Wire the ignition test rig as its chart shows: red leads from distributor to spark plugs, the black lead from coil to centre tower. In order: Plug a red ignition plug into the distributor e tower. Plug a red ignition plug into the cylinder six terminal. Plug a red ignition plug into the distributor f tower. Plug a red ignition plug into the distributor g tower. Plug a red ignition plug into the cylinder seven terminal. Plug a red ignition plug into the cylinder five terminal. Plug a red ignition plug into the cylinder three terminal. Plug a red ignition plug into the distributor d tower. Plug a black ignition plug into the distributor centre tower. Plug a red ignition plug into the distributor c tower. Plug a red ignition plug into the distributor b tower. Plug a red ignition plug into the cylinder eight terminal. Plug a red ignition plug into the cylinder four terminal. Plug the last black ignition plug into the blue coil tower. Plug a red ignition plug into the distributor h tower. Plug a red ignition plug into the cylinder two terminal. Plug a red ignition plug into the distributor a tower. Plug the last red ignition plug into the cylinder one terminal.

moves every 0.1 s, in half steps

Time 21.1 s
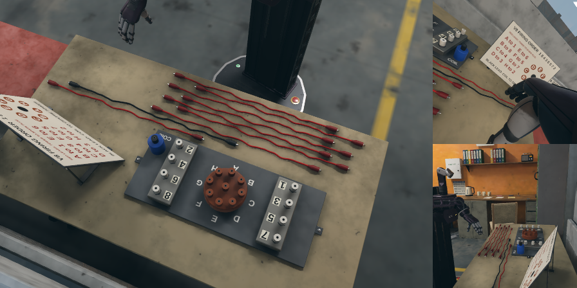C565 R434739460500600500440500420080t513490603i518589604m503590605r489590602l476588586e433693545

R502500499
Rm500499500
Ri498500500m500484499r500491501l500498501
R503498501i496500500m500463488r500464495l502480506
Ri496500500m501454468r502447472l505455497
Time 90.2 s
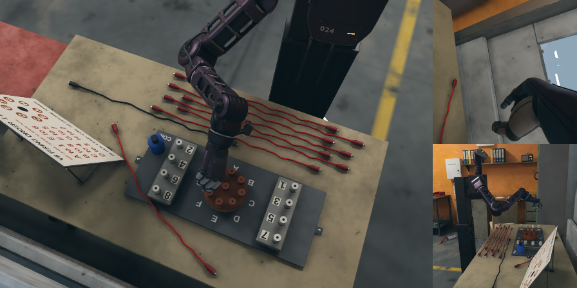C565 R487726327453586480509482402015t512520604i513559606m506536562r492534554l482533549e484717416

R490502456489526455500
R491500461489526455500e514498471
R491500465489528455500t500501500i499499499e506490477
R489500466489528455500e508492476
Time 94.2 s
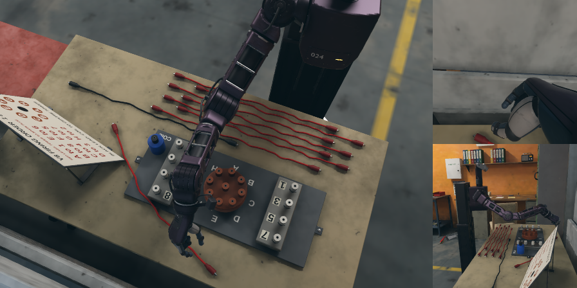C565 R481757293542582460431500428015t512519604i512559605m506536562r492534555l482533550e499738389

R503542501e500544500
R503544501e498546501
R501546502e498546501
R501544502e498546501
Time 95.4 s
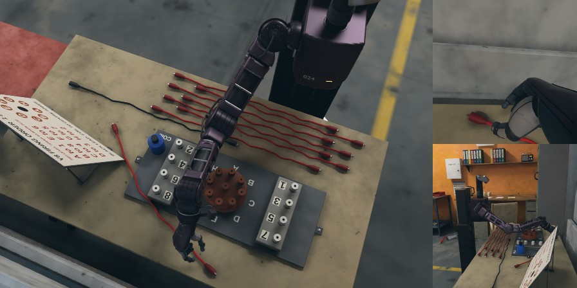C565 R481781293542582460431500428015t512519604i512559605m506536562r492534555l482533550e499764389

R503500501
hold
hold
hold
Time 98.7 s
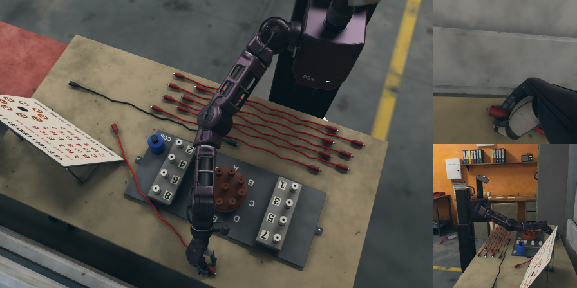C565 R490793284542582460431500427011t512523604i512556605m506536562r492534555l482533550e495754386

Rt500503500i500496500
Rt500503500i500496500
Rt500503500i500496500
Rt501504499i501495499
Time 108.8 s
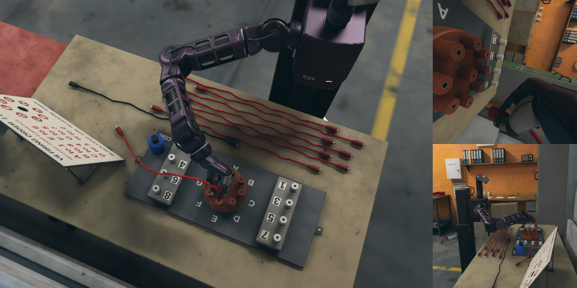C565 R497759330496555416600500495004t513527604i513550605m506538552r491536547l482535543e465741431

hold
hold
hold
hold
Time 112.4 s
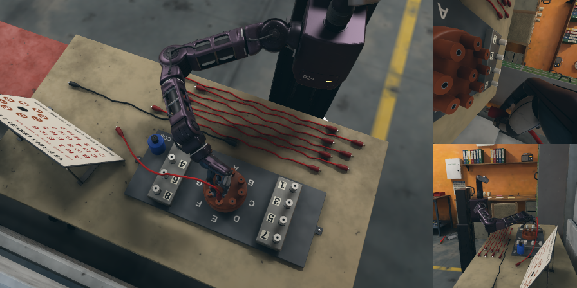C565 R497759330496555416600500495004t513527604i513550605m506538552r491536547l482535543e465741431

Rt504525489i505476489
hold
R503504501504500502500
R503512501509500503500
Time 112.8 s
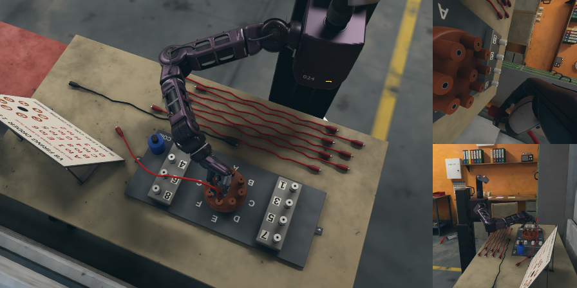C565 R497759331496556417600500495004t515527604i513551605m506538552r491536547l482535543e465741430

R502520499515500504500
R503524498515500504500
R503522498511500502500
R503520501
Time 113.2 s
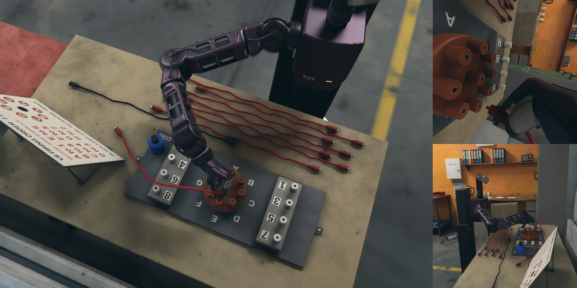C565 R497764330495563422600503496004t515527604i513551605m506538552r491536547l482535543e465742428

R503518501503500501500t500524489i505475488
R503514501
R503508501
hold
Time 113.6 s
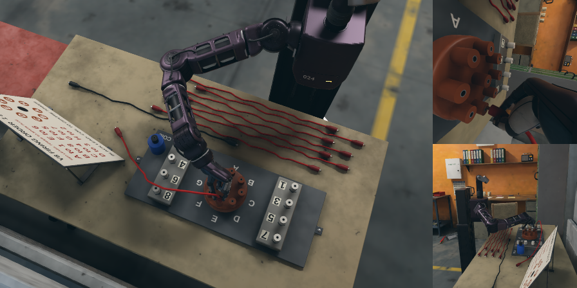C565 R497767330495564423600503496004t515528604i513551605m506538552r491536547l482535543e466743427

hold
hold
hold
R503496501
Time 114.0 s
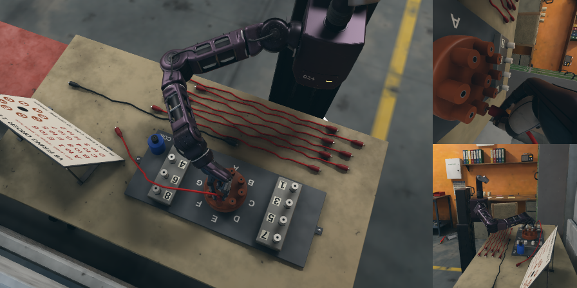C565 R497767330495563423600503496004t514528604i513551605m506538552r491536547l482535543e466743428

R503492501499500503500
R502494499497500509500t500524490
R503498501492500517500
R503500501493500514500
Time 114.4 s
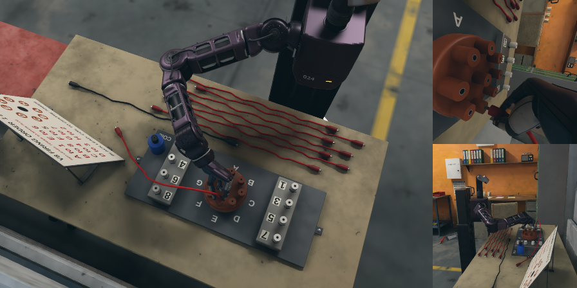C565 R497766330491561421600509496004t514527604i513551605m506538552r491536547l482535543e465742428

R501502502
R501506502
R501508502
R503506501
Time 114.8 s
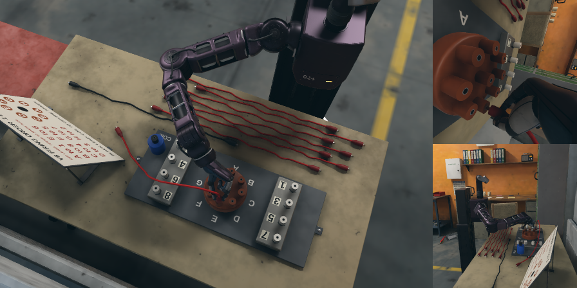C565 R497767330489560420599511495004t514527604i513551605m506538552r491536547l482535543e465742428

hold
Rt500524489
hold
R500502500
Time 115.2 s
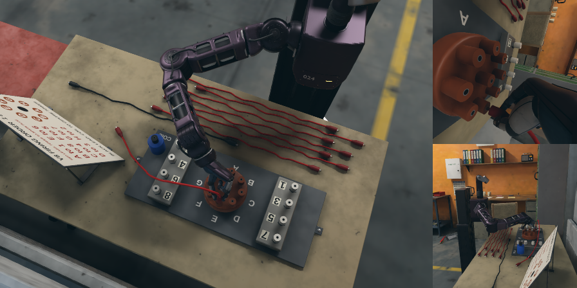C565 R498767330489560420599511495004t513528604i513551605m506538552r491536547l482535543e465743428

hold
hold
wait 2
R498506501501500497500t502530485i507468482
R497510499501500494500t502532483i507467480
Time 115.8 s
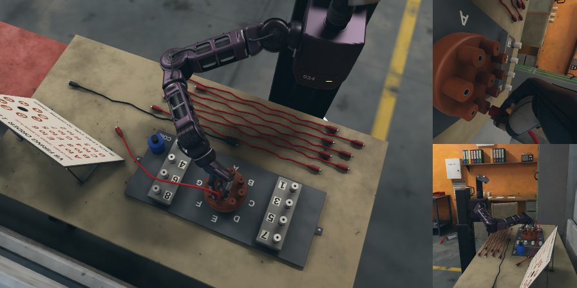C565 R497767330490560420599511495004t513528604i513551605m506538552r491536547l482535543e465743429

R494514499501500494500
R493520497
R491526497
R488530496
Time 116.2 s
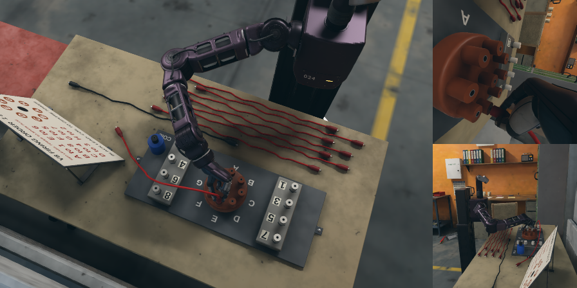C565 R497769330492560420600508496003t510529603i513552605m506538552r491536547l482535543e466744429

R489528498
R491524497t506529485
hold
R491520494504500502500t508529485
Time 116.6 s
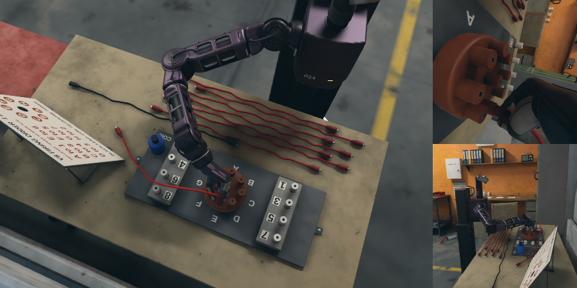C565 R496770331492559420600507496002t509531602i513554606m506538552r491536547l482535543e466745429

hold
hold
R494520494
hold
R497514495t504515494i504479493
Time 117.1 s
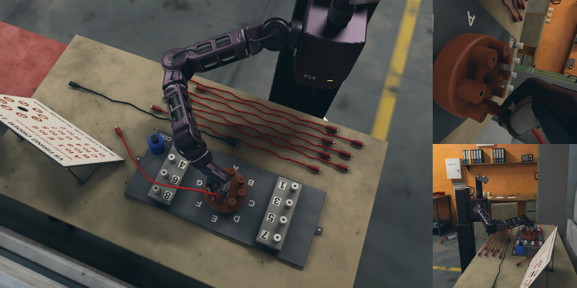C565 R496770331492559420600507496002t509532602i512555606m506538552r491536547l482535543e466745429

R503502498t501500500i500499500e497488499
R504498499t500498500i500502500
R504498499t500497500i499504500
R507494503t501493500i500503499m500499502r500500501l500500501
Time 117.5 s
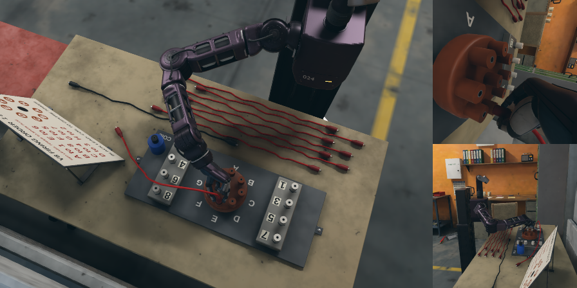C565 R496770331492561421600508496007t509529602i512559606m506538552r491536547l482535543e465743429

R507492510t503492501m500499506r500500503l500500503
R505488518t503494502i500499500m500499507r500499504l501498504
R504484528i500498500m500499506r500498506l500499503
R506478537t501499501m500500502l501498503
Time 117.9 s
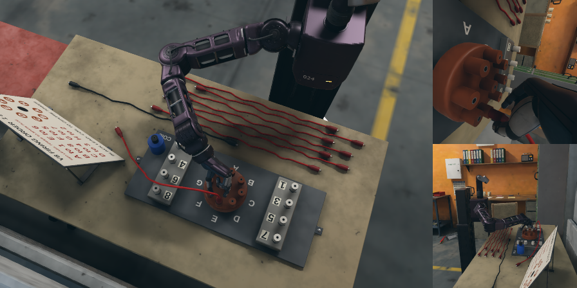C565 R497768335492561421600508496013t512522604i512559606m506536560r491534553l482534547e464741432

R508474545t501500500m499500502r500499503
R509470549i500499500l500499502
R509466547m500500502r500500501
R507472536
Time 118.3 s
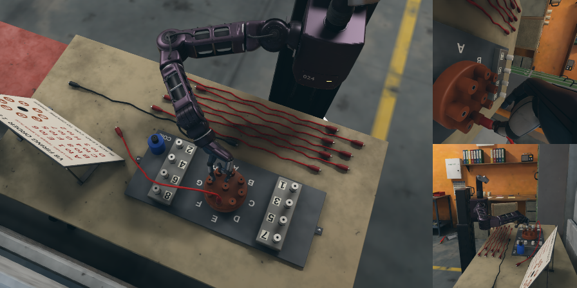C565 R498762344491560421600508495012t512522604i512558606m505536562r491534555l482532549e463735441

Rm500501501
Rl501500501
hold
hold
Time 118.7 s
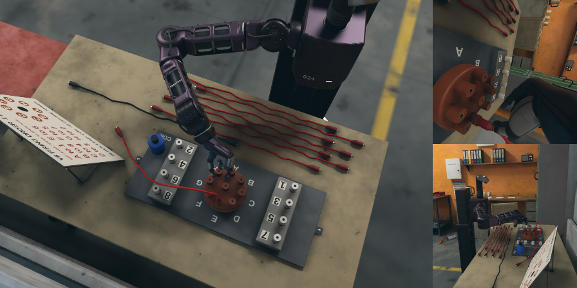C565 R498761345492561421600508496013t512522604i512558606m505537562r491534555l482532550e462734443

R503498501
R503492501
R503484501e500484500
R503474501e500470500
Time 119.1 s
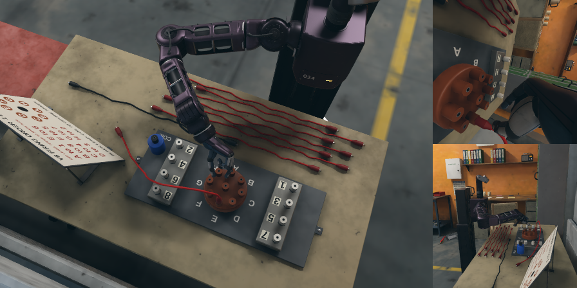C565 R498759346492561421600508496013t512522604i512558606m505537562r491534555l482532550e462733443

R503464501e500462500
R502454499e500462500
R502450499e500460500
R502454499e500458500
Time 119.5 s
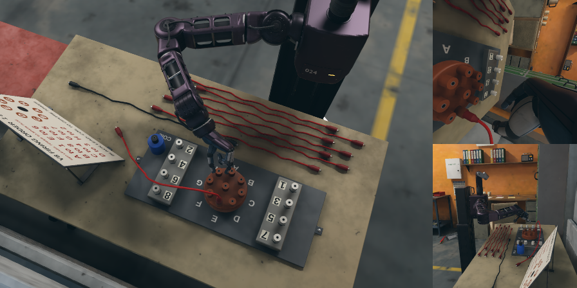C565 R498749345492561421600508496013t512522604i512558606m505537562r491534555l482532550e462725443

R503456501e500456500
R503458501e501458502
R503458501e501456502
R503454501e500452500
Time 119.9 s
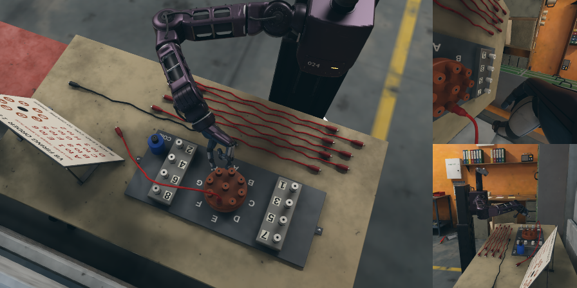C565 R498741346492561421600508496013t512522604i512558606m505537562r491534555l482532550e462716443

R502454499e500454500
R502456499e500456500
R503456501e500456500
R503460501e501460502
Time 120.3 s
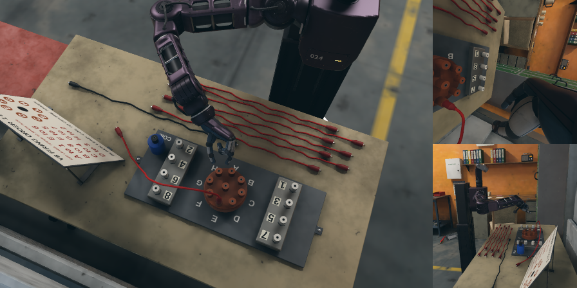C565 R498732346492561421600508496013t512522604i512558606m505537562r491534555l482532550e462707443

R503456501e500458500
R504460499e500458500
R502458499e500458500
R503460501e501460502
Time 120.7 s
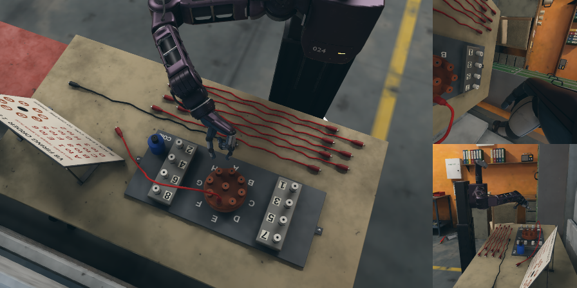C565 R498723345492561421600508496013t512522604i512558606m505537562r491534555l482532550e462699443

R503456501e501456502
R503452501e500452500
R502454499e500454500
R502456499e500456500
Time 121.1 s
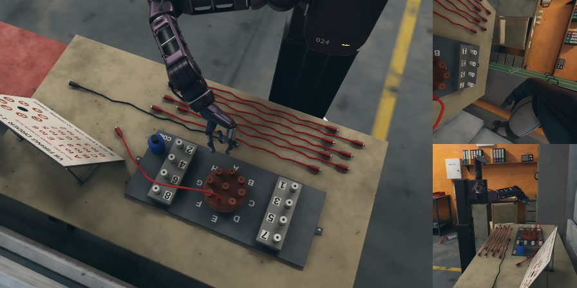C565 R498714346492561421600508496013t512522604i512558606m505537562r491534555l482532550e462690443

R503456501e500456500
R503460501e501460502
R503466501e501458502
R504476499e500462500
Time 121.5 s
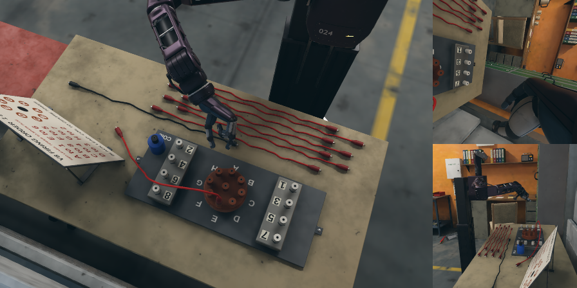C565 R498707346492561421600508496013t512522604i512558606m505537562r491534555l482532550e462681443

R504486499
R503494501
hold
hold
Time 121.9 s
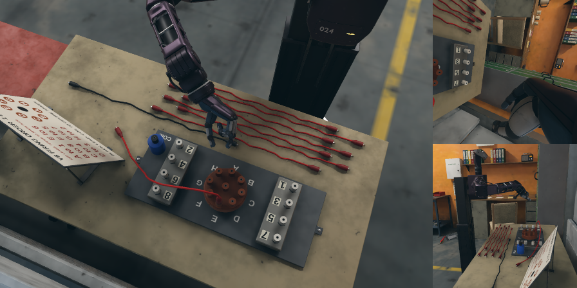C565 R498706346492561421600508496013t512522604i512558606m505537562r491534555l482532550e462679443

hold
hold
Re502506499
Re503520501
Re504530499
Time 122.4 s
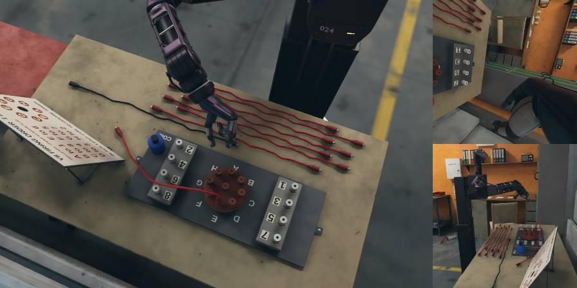C565 R498706346492560421600508496013t512522604i512558606m505537562r491534555l482532550e463680443

Re505532497
Re507536496
Re508542494
Re512550492
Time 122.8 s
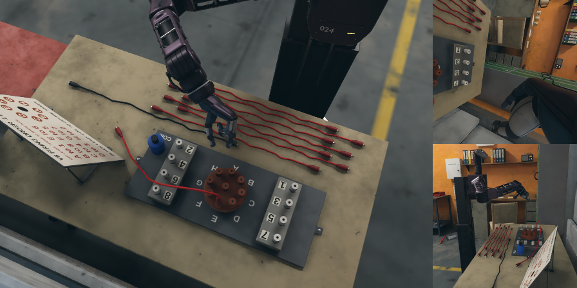C565 R498706346492561421600508496013t512522604i512558606m505537562r491534555l482532550e464688442

Re516556487
Rt500498500i500501499e521562484
R490510507499506498500e516546506
R471524517498516494500i500501500e508518540
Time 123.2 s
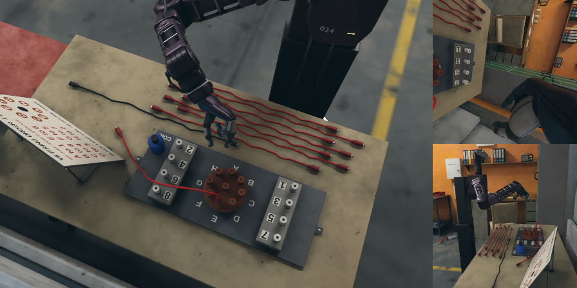C565 R497706346491560421600507495014t512520604i513558605m505537562r491534555l482532550e467699441

R447538533497528492500e505502572
R431548541495536489500e512510586
R420556546494544487500e526530586
R419560547496550486500e539548580
